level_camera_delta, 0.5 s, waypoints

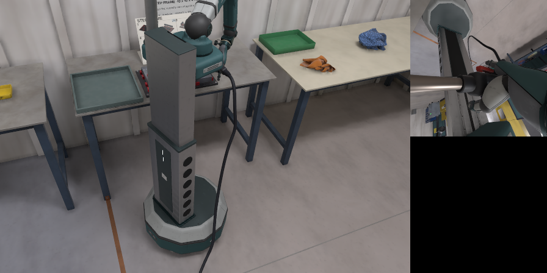R 66 937 1595, -79 8 -60, 47 71 -53, 76, tips 10 16 124, 28 142 99, 9 73 119. Base. Camera 2044, 3 68 73, 100 -5 0

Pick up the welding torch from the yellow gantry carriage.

R500498500500500500488t504501501i500500500m496489498 B500500500
